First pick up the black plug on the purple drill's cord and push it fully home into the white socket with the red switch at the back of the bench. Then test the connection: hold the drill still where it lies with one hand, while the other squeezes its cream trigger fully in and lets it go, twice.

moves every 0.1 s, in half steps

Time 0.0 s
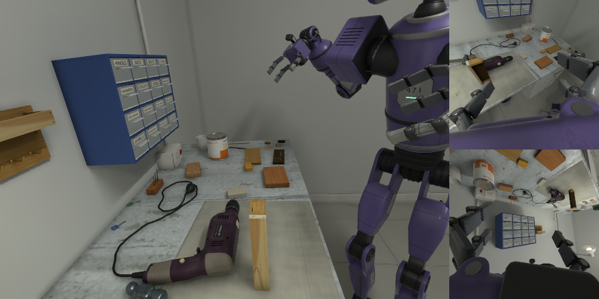C521 R560519526435561454541477412128e653547560 L576534360439548563556470577128e677560326

hold
hold
R496504500496502498500
R488510499492504495500e488510499
R478518500487506491500e474518500
R470524498483508487500e468522500
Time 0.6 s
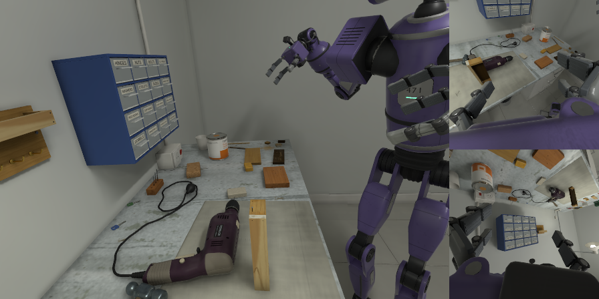C521 R557522526436560452537470412128e650549560 L576534360439548563556470577128e677560326

R461532495479510486500e464526497
R455540489475512482500e460528495
R449544484472514476500e445534494
R440554477470516472500e433538489
R431558469469518468500e431538487
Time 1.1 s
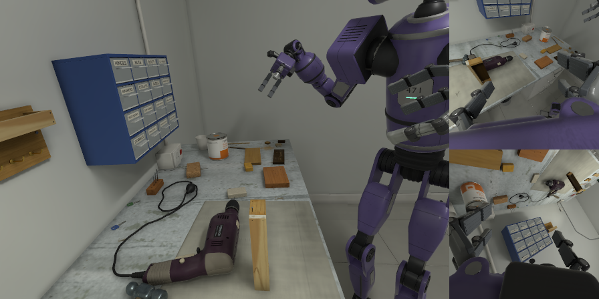C521 R544533522442560444518443420128e637558558 L576534360439548563556470577128e677560326

R429564457469518464500e429534485
R426568446471518460500e418536480
R423572436475520456500e410536475
R422574424478522454500e407532469
R423572414482522453500e405526465
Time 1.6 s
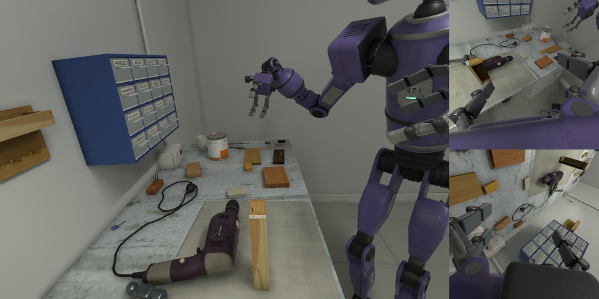C521 R523553506457564437477424439128e613568552 L576534360439548563556470577128e677560326

R424572403486524453500e403520459
R430570397492526452500e400516455
R436566395498526454500e400508453
R440562394505528456500e402502451
R446554396509532461500e404494447
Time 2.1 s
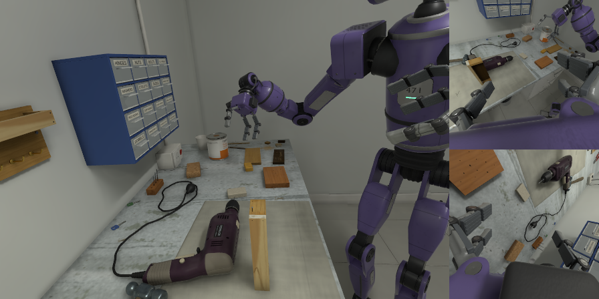C521 R504572477474577441432442454128e585571539 L576534360439548563556470578128e677560326

R450550404516534467500e410488447
R453544411518536473500e414482448
R454536421520538478500e420476450
R455532433523540486500e426472452
R456522445523540492500e432468455
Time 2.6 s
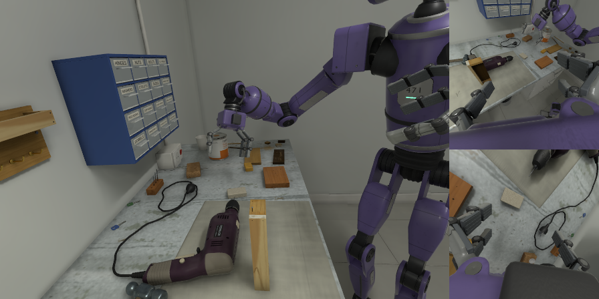C521 R491584454478591464408469475128e562566524 L576534360439548563556471578128e677560326

R456516455522540498500e439466457
R455508465520540504500e445464460
R458502475519538509500e453464465
R459498483517536511500e458464469
R459492491515534513500e464464473
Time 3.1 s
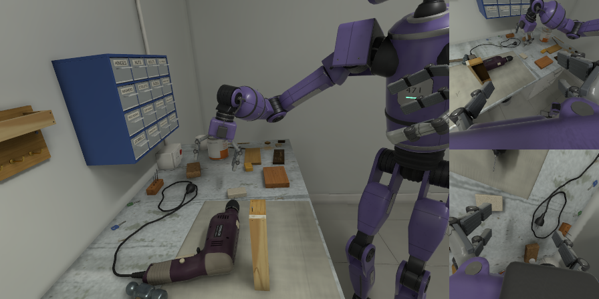C521 R479586445467594493406467505128e547556513 L576534360439548563556470577128e677560326

R463488495513530515500e470468476
R466484499509526515500e475470482
R470488500507522514500e479476486
R474486502507518514500e483480487
R482488503505514512500e489484491
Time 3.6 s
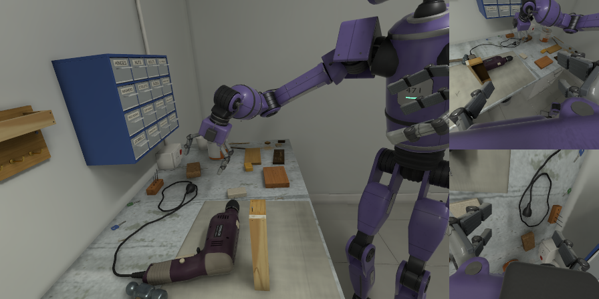C521 R470583444455589511415454524128e540548507 L576534360439548563556470577128e677560326

R488492501503508508500e494488494
R494496500
R498500500500502500500
hold
hold
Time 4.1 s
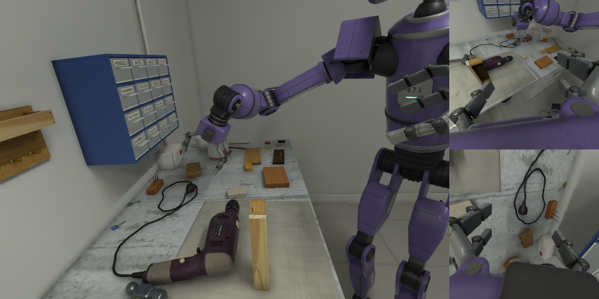C521 R468581444453587515418450527128e539547506 L576534360439548563556470577128e677560326

R500502500500498500460
R496508500500498500460
R492516503500500500460
R486526505
R482532505500500500460
